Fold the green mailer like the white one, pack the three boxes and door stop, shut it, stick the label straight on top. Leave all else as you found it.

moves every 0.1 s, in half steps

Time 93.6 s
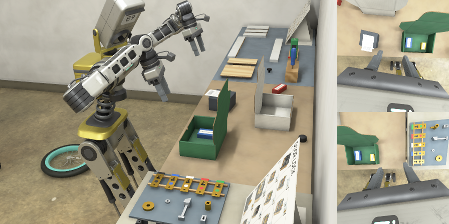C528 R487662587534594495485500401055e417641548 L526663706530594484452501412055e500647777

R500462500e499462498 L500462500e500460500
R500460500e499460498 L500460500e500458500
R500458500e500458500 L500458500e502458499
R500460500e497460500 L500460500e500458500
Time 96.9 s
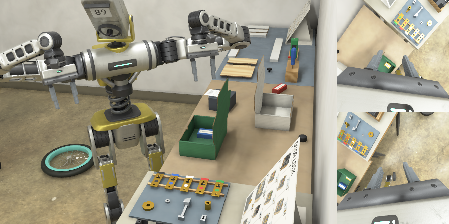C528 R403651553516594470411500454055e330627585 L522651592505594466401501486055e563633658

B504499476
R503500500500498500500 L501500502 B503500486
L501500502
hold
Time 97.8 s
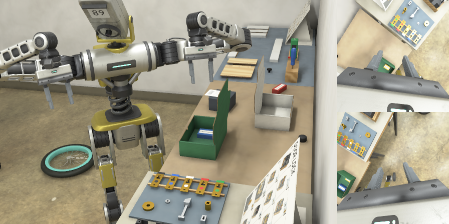C528 R400651554515594469410500456055e327627589 L520651588504594466401500489055e564633651

L544524520500484500500
L589550539499468498503
L608560549499462498500
L607558550499462498503
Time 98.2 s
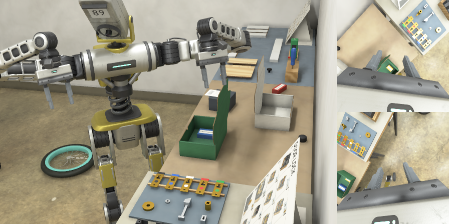C528 R400650554515594469410500456055e327627589 L535660595511594467404501471058e566640666

L604558547499462498500
L604558547499464498500
L606558549499464498500
L606556549497462497503e475516575
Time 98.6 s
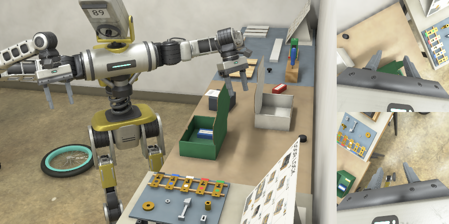C528 R400651554515594469410500456055e327627589 L558673605520593470416501445059e562646688

Re500504497 L604556550499462496500e476514561
L603556549499462498500e477510549
L604556547499462498500e480502538
L604558550499462498504e484500527
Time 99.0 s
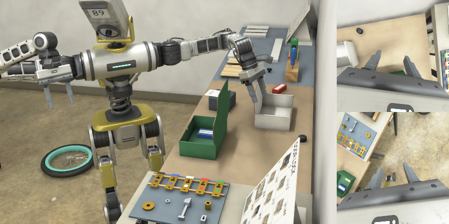C528 R400651554515594469410500456055e328627588 L581686616529593477436501423062e556648699

L603558549499464498500e489500515
L603558549499464498500e495500507
L604556547497462497500e502498496
L604558547497462497503e508498485
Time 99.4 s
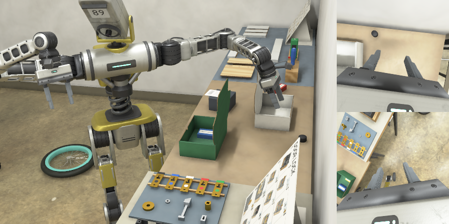C528 R400651554515594469410500456055e328627588 L604698628536592485460501409066e555648702

L603558549499462498500e512502477
L603556549499462498500
L603556546497462497500
L595552542497466497500
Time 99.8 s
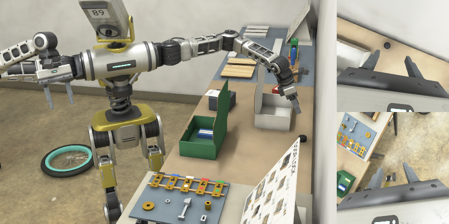C528 R400651554515594469410500456055e328627588 L627711639540592495487500401069e559648695

L558532524499478498500
L520510504
hold
hold
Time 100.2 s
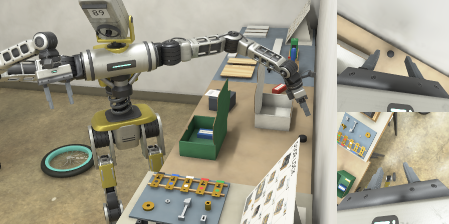C528 R400651554515594469410500456055e328627588 L635715643541591499497500400069e561648690

hold
hold
L499500496
hold
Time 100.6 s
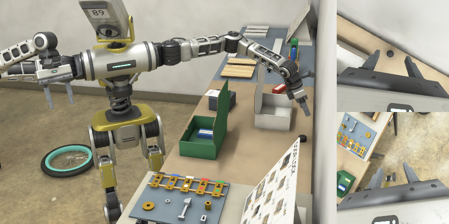C528 R400651554515594469410500456055e328627588 L635715642541591499497500400069e561648690

hold
hold
L500536500
L500574500500500500503
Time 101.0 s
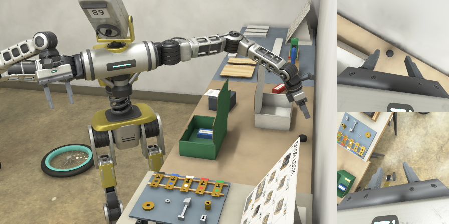C528 R400651554515594469410500456055e328627588 L635718642541591498497500400069e561648689

L500588500
L500586500
L498586501
L498584501
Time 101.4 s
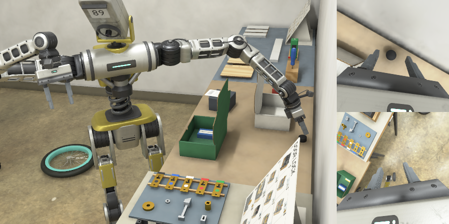C528 R400651554515594469410500456055e328627588 L634740642541591499497500400072e564650680

L498572501
L500558500
L500532500
L500510500
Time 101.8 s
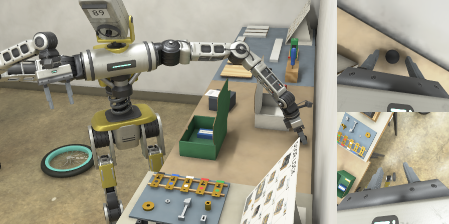C528 R400651554515594469410500456055e328627588 L635750642541591499497500400072e565654672

hold
L500500500502500499497
L500500500502500499497
L499500498500500500497
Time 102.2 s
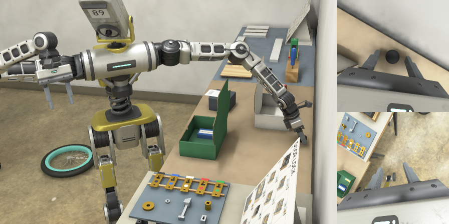C528 R400651554515594469410500456055e328627588 L635751642541591499497500400066e565654672

hold
L500500500500500500497
hold
L500500500500500500497
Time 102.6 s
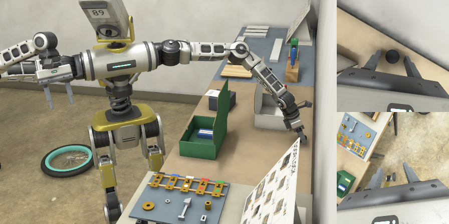C528 R400651554515594469410500456055e328627588 L635751642541591499497500400060e565654672

hold
L500500500500500500497
hold
L500500500500500500497
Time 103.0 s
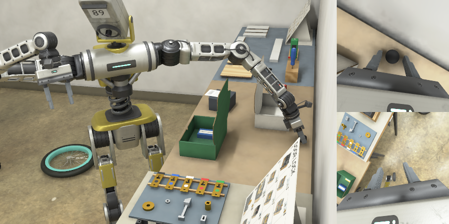C528 R400651554515594469410500456055e328627588 L635750642541591499497500400057e565654672

hold
L500500500500500500497
hold
L500500500500500500497
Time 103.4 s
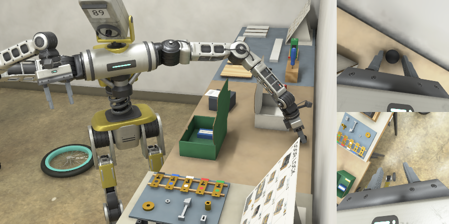C528 R400651554515594469410500456055e328627588 L635750642541591499497500400048e565654672

hold
L500500500500500500497
hold
L500500500500500500497
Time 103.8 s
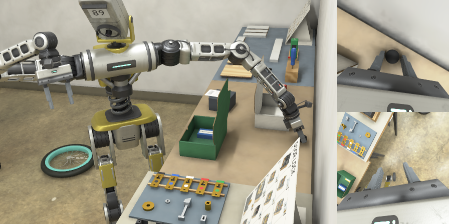C528 R400651554515594469410500456055e328627588 L635750642541591499497500400045e565654672

hold
L500500500500500500497
hold
L500500500500500500497
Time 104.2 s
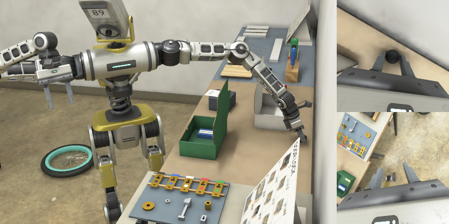C528 R400651554515594469410500456055e328627588 L635750642541591499497500400037e565654672

hold
L500500500500500500497
hold
L500500500500500500497
hold
L500500500500500500497
L500500500500500500497
L500500500500500500497
L500500500500500500497
L500500500500500500497
L500500503500500500497
L501498504501500502497
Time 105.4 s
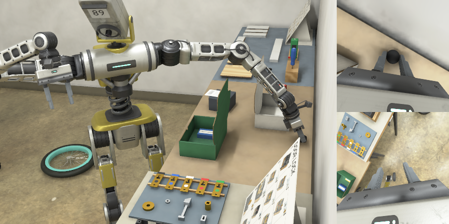C528 R400651554515594469410500456055e328627588 L635751642541591499497500400034e565654672

L500498503501500502497
L500500500500500500497
L500500500499500498497
L500500500500500500497
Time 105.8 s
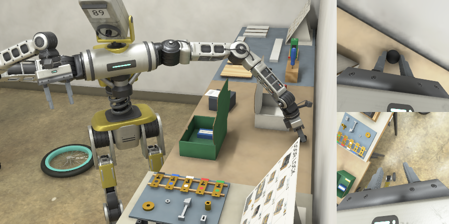C528 R400651554515594469410500456055e328627588 L635750642541591499497500400034e565654672

R500524500 L500474500500500500497
R500564500 L500430500500500500497
R500592500e482528513 L495398497
R498600501 L482392489498502501500
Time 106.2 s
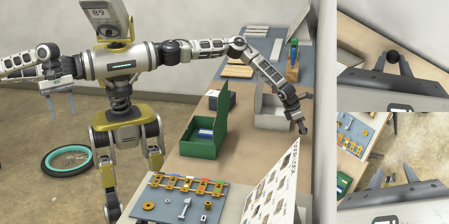C528 R400663554515594470410500456055e325631590 L634737642541591499497500400034e564649681

R501576502 L462402475500508500500
R501536502 L435414458500512500500e479494555
R500508500 L415424444500516500500e481498543
L405434439500518500500e487500527
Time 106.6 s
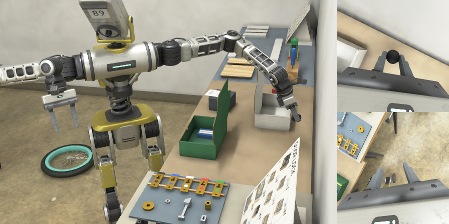C528 R400673554515594469410500456055e324635591 L624720636541591496490500400034e559647693

L403438436501518502500e493502514
L401440435501518502500
L400440436501518502500
L398440435500518503500
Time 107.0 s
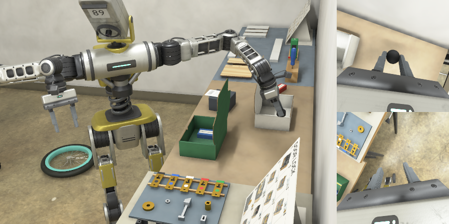C528 R400673554515594469410500456055e324635591 L603705622540591491477500403034e559647695

L398440435500520503500
L398440435501520502500
L398438435501518502500
L400438436500518500500
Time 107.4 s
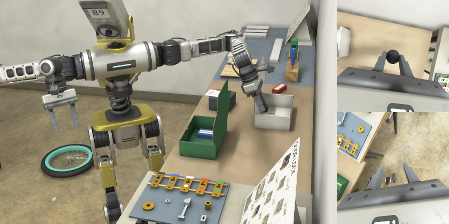C528 R400673554515594469410500456055e324635591 L578690606538591485462501407034e562646686

L401440438500518500500
L401440438500518503500
L401438438500518503500e510478404
L401438438500518500500e504468401
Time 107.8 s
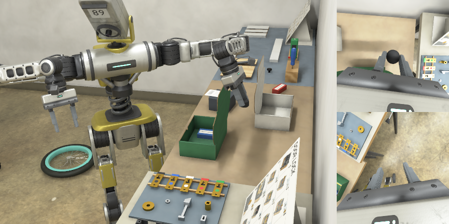C528 R400673554515594469410500456055e324635591 L556676593535591480450500413034e566643668

L401438438500518500497
L404438438500518500497
L424452452500516500497
L465478478500508500497
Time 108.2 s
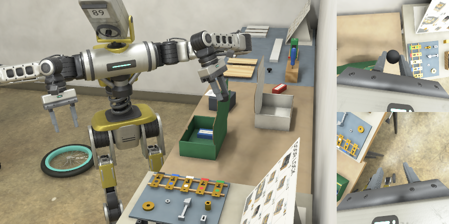C528 R400673554515594469410500456055e324635591 L536663580533591476439501421034e563636646

L493496495500502503497
L503502500498500501497
L503502500500500500497
L500500500500500500497
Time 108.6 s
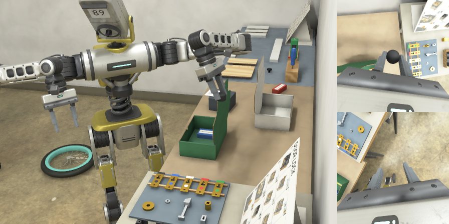C528 R400673554515594469410500456055e324635591 L536663580532591475439500421034e563636645

L500500500500500500497
L500500500500500500497
L500500500500500500497
L500500500500500500497
L500500500500500500497 B499500502
L500500500500500500497 B497500509
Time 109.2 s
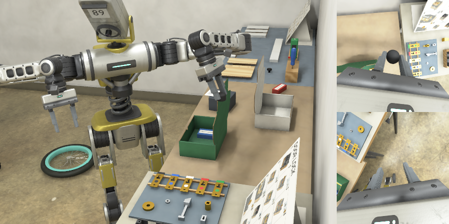C528 R400673554515594469410500456055e324635591 L536663580532591475439500421034e563636645

L501500502500500500497 B495500519
L501500502500500500497 B492500529
L501500502500500500497 B488500538
L500500503500500500497 B485499547
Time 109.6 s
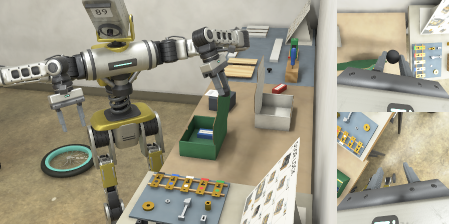C528 R408673554518594471414500448055e329635585 L541663592534591478446500416034e563636659

R501498502 L501498504500500500497 B484499554
L500498503500498500497 B482499561
R502500499 L500500500500498500497 B480499567
L500500500500500500497 B478498572
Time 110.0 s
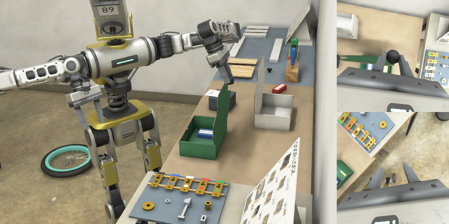C528 R425673559523594475425500434055e342635574 L549663620538592485463501407034e558636690

L500500503500500500497 B477498576
L500500500500500500497 B477498578
L500500500500500500497 B477499579
L500500500500500500497 B477499579
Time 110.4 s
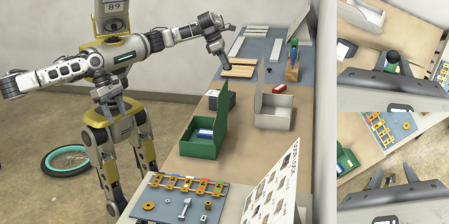C528 R445673569528594481443500418055e361635564 L551663658540592494485500401034e543636728

L498500501500500500497 B477498578
R500500500 L499498498500500500497 B477498575
L499498498500500500497 B479498571
B480499567
